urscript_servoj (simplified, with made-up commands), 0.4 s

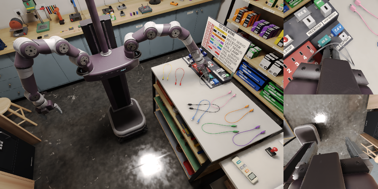R joints 60 29 23 106 0 22 -60, 237 -501 120, 0 0 -100, 0 -100 0, 94. L joints 70 63 18 65 -99 -18 74, 330 722 55, 46 36 -81, 62 -78 0, 10. Torso joints 771. Base. Camera 1008 -71 978, -60 18 -78, 38 92 -8
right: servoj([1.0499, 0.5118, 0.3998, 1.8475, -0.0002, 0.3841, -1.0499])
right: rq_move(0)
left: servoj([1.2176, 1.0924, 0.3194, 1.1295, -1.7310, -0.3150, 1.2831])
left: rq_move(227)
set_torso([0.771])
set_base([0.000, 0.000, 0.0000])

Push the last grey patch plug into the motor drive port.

right: servoj([1.0463, 0.5065, 0.3997, 1.8519, -0.0035, 0.3842, -1.0432])
left: servoj([1.2136, 1.1258, 0.3057, 1.1188, -1.7466, -0.3058, 1.3008])
left: rq_move(254)
